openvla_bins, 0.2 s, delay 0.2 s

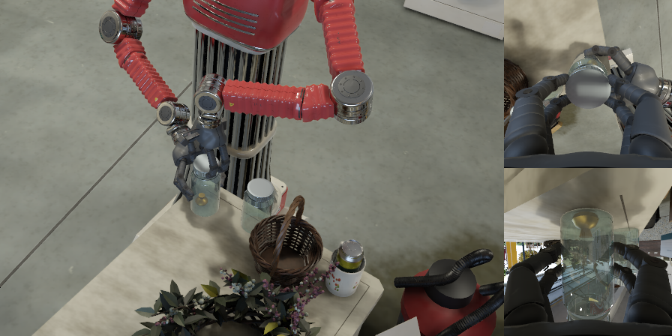R -129 59 1902, 39 88 -26, 88 -28 38, 68, tips 19 -42 146, 18 41 144, -18 42 146, -18 -44 147. L -117 -12 1826, -9 69 72, -59 -61 52, 53, tips 19 35 146, 18 -35 146, -18 -32 146, -18 32 145. Camera 2237, 9 -69 -71

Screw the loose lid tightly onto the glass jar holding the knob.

129 127 127 128 128 128 107 128 128 128 128 128 128 128 128 128 128 128 128 128 123 123 128 128 128 78 128 128 128 129 128 127 129 128 128 129 128 128
